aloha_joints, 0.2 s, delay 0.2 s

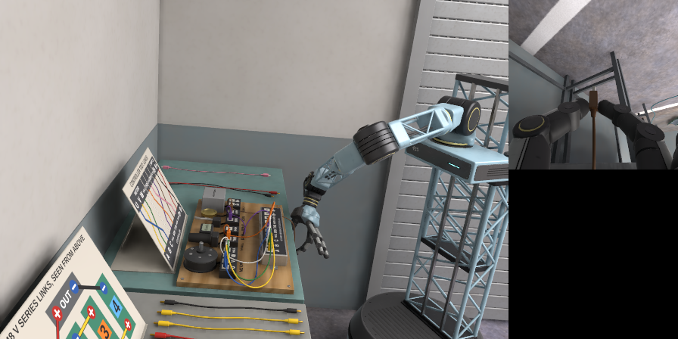R joints -21 92 -49 115 -46 -83 -51, 628 -120 707, 45 35 -82, -54 84 6, 10, tips 0 -17 176, 30 125 157, 0 16 179, -30 125 156. Torso joints 624. Base. Camera 1511 1387 1612, -39 -86 -32, -92 38 8
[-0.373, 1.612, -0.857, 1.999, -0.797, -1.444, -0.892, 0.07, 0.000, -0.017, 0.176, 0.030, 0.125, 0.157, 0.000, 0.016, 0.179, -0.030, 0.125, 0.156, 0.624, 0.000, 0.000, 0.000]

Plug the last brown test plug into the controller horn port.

[-0.387, 1.586, -0.873, 2.077, -0.813, -1.488, -0.924, 0.00, 0.000, 0.004, 0.165, 0.030, 0.116, 0.164, 0.000, -0.018, 0.160, -0.030, 0.117, 0.163, 0.625, 0.000, 0.000, 0.000]
